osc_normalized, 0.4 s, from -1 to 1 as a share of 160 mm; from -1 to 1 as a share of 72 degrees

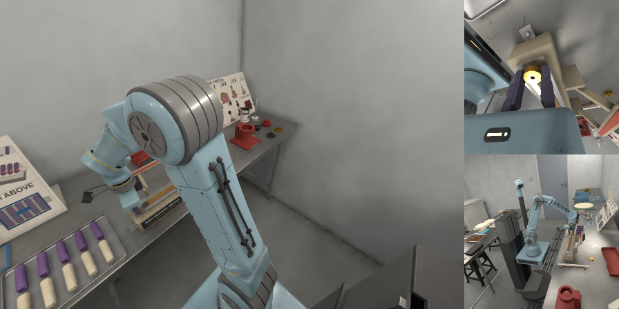R 458 94 83, 0 0 -100, 99 -15 0, 26. Base. Camera -1 121 550, 53 -58 -62, -74 -68 0

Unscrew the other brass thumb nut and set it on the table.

[-0.014, 0.061, -0.005, -0.002, 0.004, 0.634, 1.00, 0.000, 0.000, 0.000]
